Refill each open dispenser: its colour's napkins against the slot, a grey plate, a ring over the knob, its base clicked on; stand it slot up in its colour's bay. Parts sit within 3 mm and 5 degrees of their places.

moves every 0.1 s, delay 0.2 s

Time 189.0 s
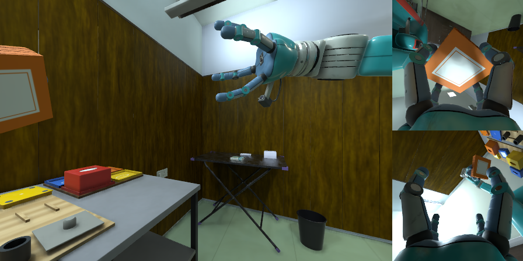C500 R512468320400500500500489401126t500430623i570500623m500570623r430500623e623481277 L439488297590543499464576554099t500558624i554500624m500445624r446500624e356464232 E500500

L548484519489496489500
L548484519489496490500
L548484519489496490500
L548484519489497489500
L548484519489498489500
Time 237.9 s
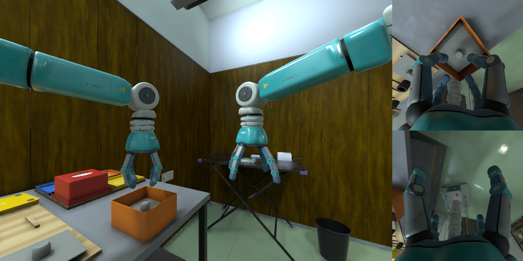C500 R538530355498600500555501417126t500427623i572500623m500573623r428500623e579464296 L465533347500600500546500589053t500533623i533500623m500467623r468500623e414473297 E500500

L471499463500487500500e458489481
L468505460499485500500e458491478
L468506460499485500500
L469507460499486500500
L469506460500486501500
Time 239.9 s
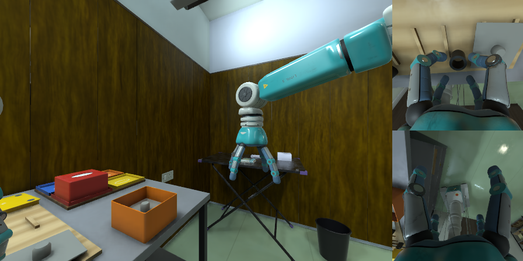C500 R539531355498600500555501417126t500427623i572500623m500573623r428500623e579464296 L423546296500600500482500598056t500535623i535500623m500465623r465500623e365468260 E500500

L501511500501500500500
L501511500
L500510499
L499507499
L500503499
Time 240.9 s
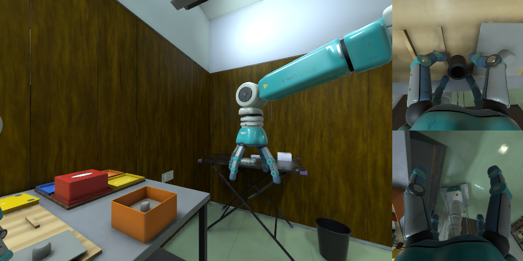C500 R539531355498600500555501417126t500427623i572500623m500573623r428500623e579465296 L423553296500600500482500598056t500535623i535500623m500465623r465500623e366470262 E500500

Lt500488500
Lt500488500i488500500m500511500r511500500
Lt500495500i495500500r504500500
Lt500500499m500499500r499500500
Lt500493496i491500496m500509496r509500496
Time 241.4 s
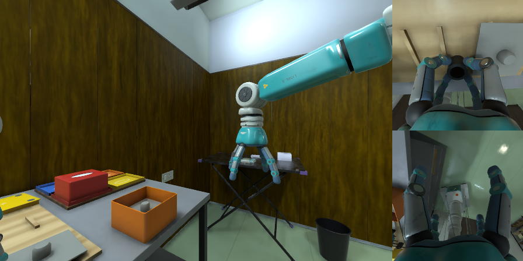C500 R539531355498600500555501417126t500427623i572500623m500573623r428500623e579465296 L423553296500600500482500598035t500523624i524500623m500474623r475500623e366470262 E500500

Lt500486494i482500492m500518492r519500492
Lt500484493i479500490m500522490r522500490
Lt500486494
Li481500491
hold
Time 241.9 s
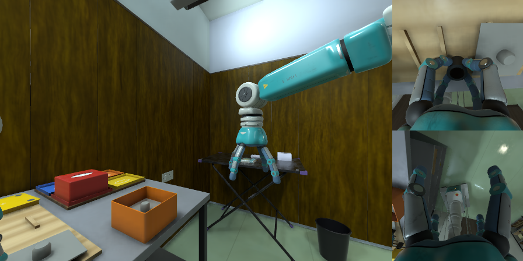C500 R539531355498600500555501417126t500427623i572500623m500573623r428500623e579465296 L423553296500600500482500598032t500521622i521500623m500475623r476500622e366470262 E500500

hold
L500495499
L501489499
L502478501500501500500
L505470505500502500500
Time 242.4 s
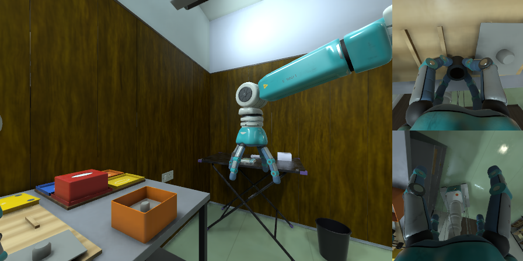C500 R539531355498600500555501417126t500427623i572500623m500573623r428500623e579465296 L423552296500600500482500598032t500521623i521500623m500475623r476500622e366470262 E500500

L512469514500506500500
L520473523500509500500
L527480532500512500500
L530487537500514500500e529498534
L532490538500515500500
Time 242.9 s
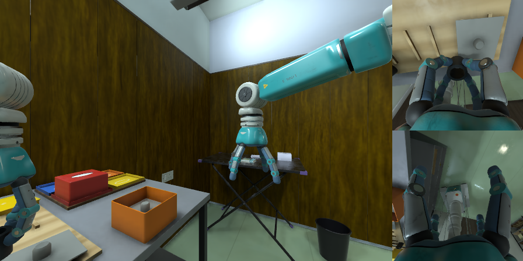C500 R538531355498600500555501417126t500427623i572500623m500573623r428500623e579465296 L430538304500600501493499600032t500521623i521500623m500475623r476500622e369465266 E500500

L532491537500515500500
L532491538500515500500
L531491538500514500500i482499491m499522490r520499491
L532491538501514500500i482499491m499522490r520499491
L532492538501515500500i482499491m499522490r520499491
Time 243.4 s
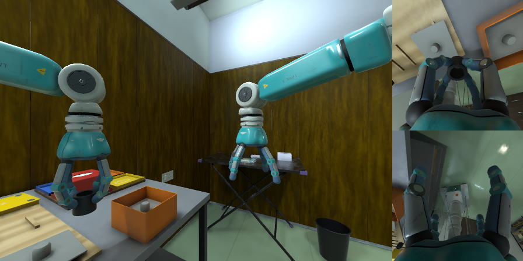C500 R539531355498600500555501417126t500427623i572500623m500573623r428500623e579464296 L448534325500600499521501598032t500521623i521500623m500475623r476500622e387466283 E500500

L531496537501515500500i482499491m499522490r520499491
L528502534501513500500t500485493i479498489m499524488r523498489
L521510526501510500500i478498489m498525488r524498489
L513516517501506500500i478498489m498525488r524498489
L506513508501503500500i478498489m498525488r524498489
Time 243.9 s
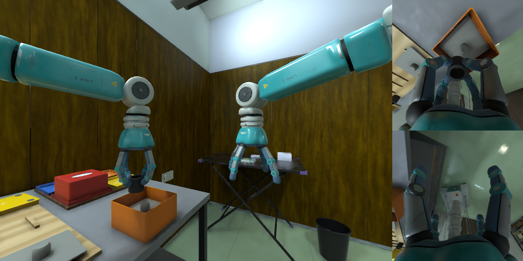C500 R538531355498600500555501417126t500427623i572500623m500573623r428500623e579464296 L465534346500600499547501588032t500521622i521500622m500475622r476500622e413472296 E500500

L502507502i479498489m498525488r524498488
L500502500i479498489m498525488r524498488
Li479498489m498525488r524498488
Li479498489m498525488r524498488
L500498499i479498489m498525488r524498488
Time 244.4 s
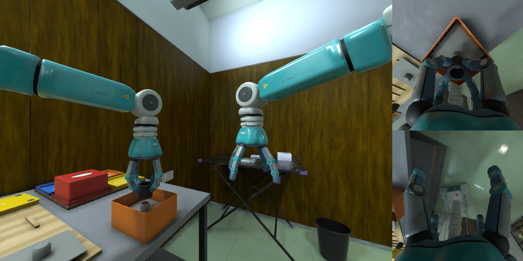C500 R539531355498600500555501417126t500427623i572500623m500573623r428500623e579464296 L467538349499600500549500587032t500521623i521500622m500475623r476500623e417475297 E500500

Li479498489m498525488r524498488
Li479498489m498525488r524498488
Li479498489m498525488r524498488
Li479498489m498525488r524498488
Li479498489m498525488r524498488
L500501500500500499500i479497489m497525488r524498488
L499503500499500499500i479497489m497525488r524497488
L498507501499500499500i479497489m497525488r524497488
L499509501i479497489m497525488r524497488
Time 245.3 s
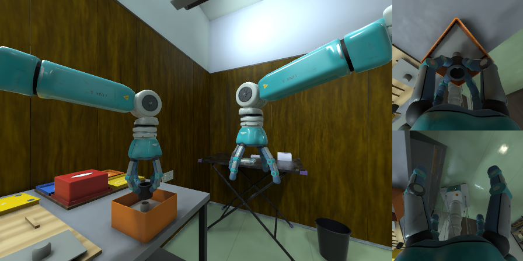C500 R538531355498600500555501417126t500427623i572500623m500573623r428500623e579464296 L467539349500600500549500587032t500521623i521500622m500475623r476500623e416475297 E500500

L500510500i479497489m497525488r524497488
L500509499i479497489m497525488r524497488
L500509499i479497489m497525487r524497487
L500509499i479497489m497525487r524497487
L500506499i479497489m497525487r524497487
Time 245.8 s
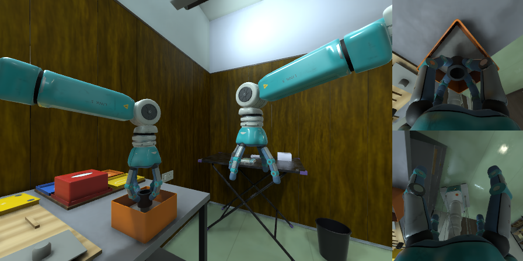C500 R538531355498600500555501417126t500427623i572500623m500573623r428500623e579464296 L466545349501600499549500587032t500521623i521500622m500475622r476500623e417478298 E500500

L500502499i479497489m497525487r524497488
Li479497489m497525487r524497488
Li479497489m497525487r524497487
Li479497489m497525487r524497487
Li479497489m497525487r524497487
Lt500489495i484498492m498519491r519498491
Lt500496499i494499498m499507498r507499498
Lt500501500i501500500m500499500r499500500
Lt500502500i502500500m500498500r498500500
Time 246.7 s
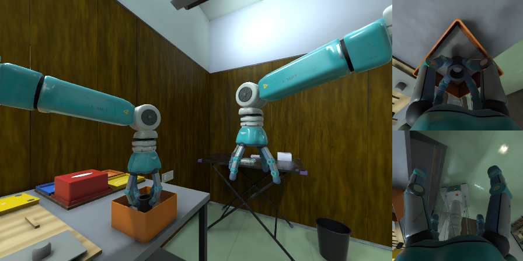C500 R539531355498600500555501417126t500427623i572500623m500573623r428500623e579464296 L466547349501600499549500587032t500521623i521500622m500475622r476500622e417480298 E500500

Lt500503500i503500500m500497500r497500500
Lt500504500i504500500m500496500r496500500
L500498499t500508500i507500500m500493500r493500500
L500494499m500496500r496500500
L500488499m500499500
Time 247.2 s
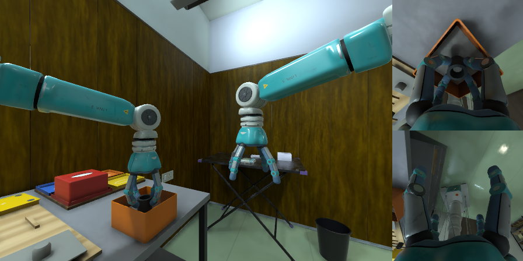C500 R539531355498600500555501417126t500427623i572500623m500573623r428500623e579464296 L466547349501600499549500587039t500524623i525500623m500472623r473500623e417480298 E500500

L499477499t500510500i511500500m500493500r491500500
L496467498500501499500t500517500i518500500m500484500r483500500
L487465495500504499500t500524500i525500500m500476500r476500500
L476471491500507500500t500526500i528500500m500472500r473500500
L464484486500510501500t500525501i528500500m500472500r472500500
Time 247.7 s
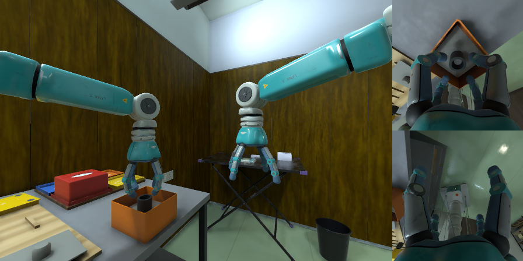C500 R538531355498600500555501417126t500427623i572500623m500573623r428500623e579464296 L465536349502600499550500586069t500542623i541500623m500459623r459500623e413473296 E500500

L455495483500513500500t500516500
L450501482500515500500t500510499e456496480
L449503481500515500500e458495477
L451503481500514500500
L450503481500514500500
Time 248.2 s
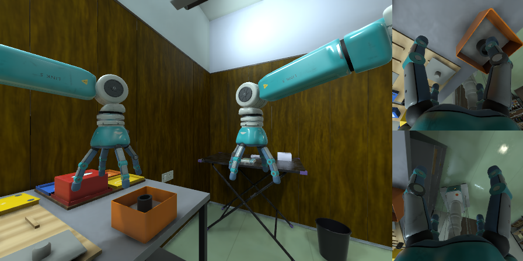C500 R539531355498600500555501417126t500427623i572500623m500573623r428500623e579464296 L442532341501600499569500573126t500571624i572500623m500428623r427500623e391469287 E500500

L450503482500515500500
L449502482500515501500
L450502481500514501500
L450503481500514500500
L449503482500515500500
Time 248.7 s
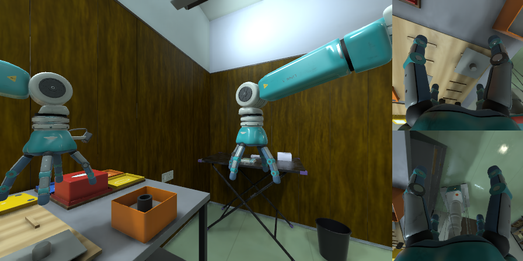C500 R539531355498600500555501417126t500427623i572500623m500573623r428500623e579464296 L417534332501600499585500553126t500573623i573500623m500427623r427500623e375469274 E500500

L450503482500515500500
L451503481500515500500
L450503481501515500500
L450502482501514500500
L449502482500514501500
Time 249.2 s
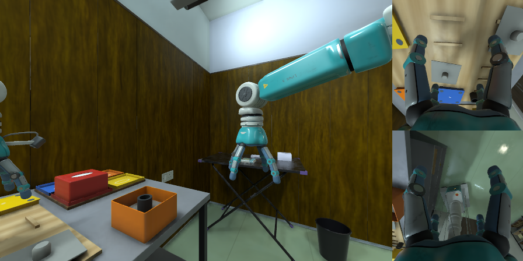C500 R539531355498600500555501417126t500427623i572500623m500573623r428500623e579464296 L390536322501600499596499528126t500573623i573500623m500427623r427500623e363469257 E500500

L450503481500515501500e493494478
L450503481500515500500
L450502482501515500500
L450503482500515501500
L450503482500515501500
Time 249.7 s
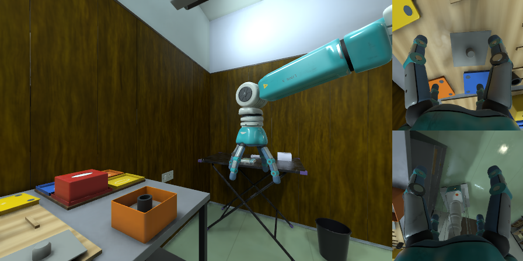C500 R538531355498600500555501417126t500427623i572500623m500573623r428500623e579464296 L362538313501600499600499501126t500573623i573500623m500427623r427500623e357467243 E500500

L450504481500515500500
L451507481501515500500
L453511483501514501500
L461517486500511501500
L472522490500508501500
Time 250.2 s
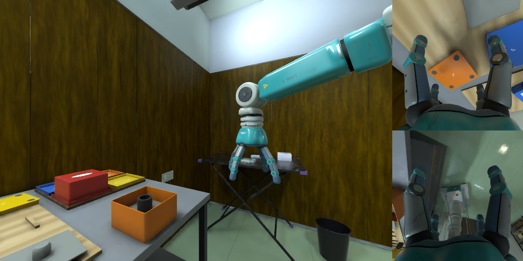C500 R539531355498600500555501417126t500427623i572500623m500573623r428500623e579465296 L334541303501600499596499473126t500573623i573500623m500427623r427500623e356468237 E500500

L485517494500505501500
L495509497
L499503499
hold
hold
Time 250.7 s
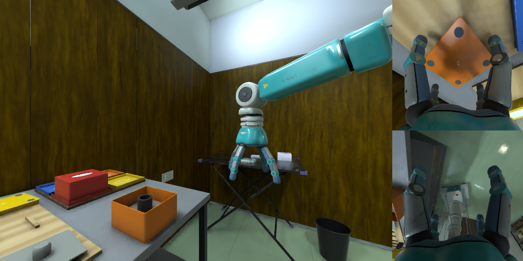C500 R539531355498600500555501417126t500427623i572500623m500573623r428500623e579465296 L321550298499600499592500461126t500573623i573500623m500427623r427500623e355473239 E500500

hold
L501500499
L501502499501500499500
L501505498
L501507499
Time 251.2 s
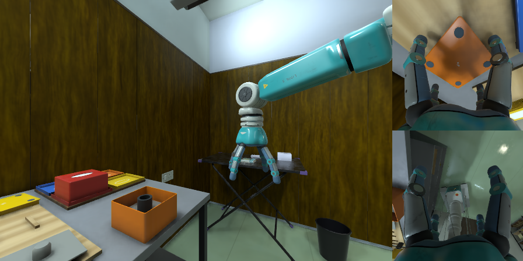C500 R539531355498600500555501417126t500427623i572500623m500573623r428500623e579465296 L321551298500600500592500461126t500573623i573500623m500427623r427500623e355473239 E500500

L501508499
L500508499
L500506499
L500503499
hold
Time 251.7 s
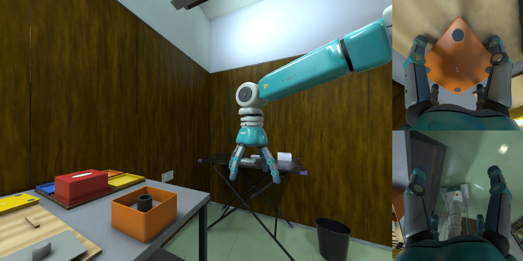C500 R538531355498600500555501417126t500427623i572500623m500573623r428500623e579464296 L322556298500600500592500461126t500573623i573500623m500427623r427500623e355474240 E500500

hold
Lt500495500i496500500m500504500r504500500
Lt500487500i488500500m500512500r512500500
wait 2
Lt500498502i497500502m500506503r503500502
Lt500492504i488500504m500516505r513500504
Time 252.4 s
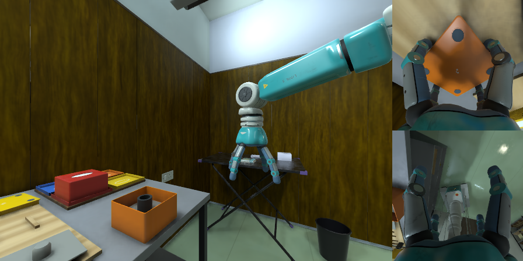C500 R539531355498600500555501417126t500427623i572500623m500573623r428500623e579465296 L322556298500600500592500461117t500564623i563500624m500434623r436500624e355475240 E500500

Lt500487504i481500504m500523505r520500504
hold
Lt500486502
Li483500502
hold
L500498500
L500494500
L502487500
